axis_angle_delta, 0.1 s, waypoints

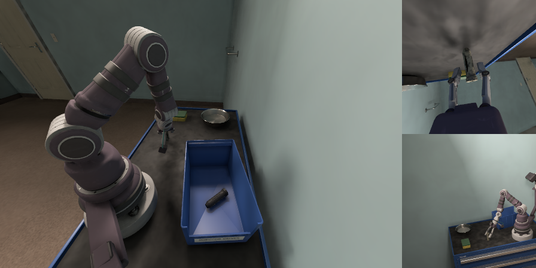R 223 177 55, 24 63 -74, -94 35 0, 36. Camera 54 -273 399, 49 61 -62, 78 -62 0

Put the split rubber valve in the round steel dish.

position: 0.1 0.1 -0.1; rotation: -0.29 -0.41 -0.86 0.3; gripper: 0.0
